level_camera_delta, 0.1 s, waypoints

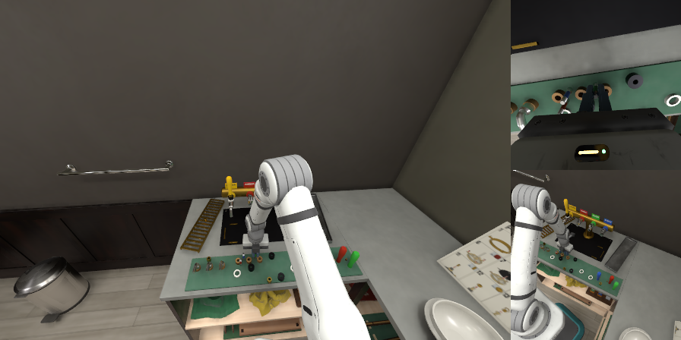R 2 764 473, 0 100 0, 100 0 2, 9. Base. Camera 806, 0 53 85, 100 0 0

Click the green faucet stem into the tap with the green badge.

R500499500500500500492 B500500500
